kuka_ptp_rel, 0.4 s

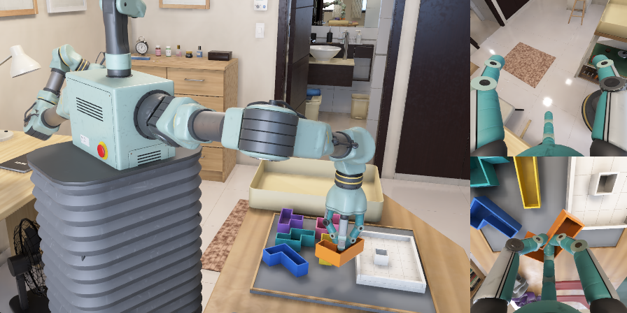R joints 46 107 -62 112 -109 85 -110, 257 -572 102, 0 0 -100, 4 -100 0, 0, tips 0 -9 146, 6 4 146, -6 4 146. L joints -21 56 77 112 -119 119 -129, 313 539 272, 75 -34 -56, -15 -92 35, 142, tips 0 82 147, 71 -41 147, -71 -41 147. Torso joints 331. Base. Camera -563 -1094 655, 63 69 -34, 74 -67 2

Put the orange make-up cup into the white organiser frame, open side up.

R: PTP_REL {A1 2.26, A2 -8.53, A3 4.55, A4 -6.66, A5 -7.20, A6 10.13, A7 33.08}
R: GRIP(4.3)
R: SET_index({index_x 1.0, index_y -1.2, index_z 1.0})
L: PTP_REL {A1 -0.02, A2 0.09, A3 0.15, A4 0.00, A5 0.03, A6 0.11, A7 0.04}
SET_torso({t1 -0.9})
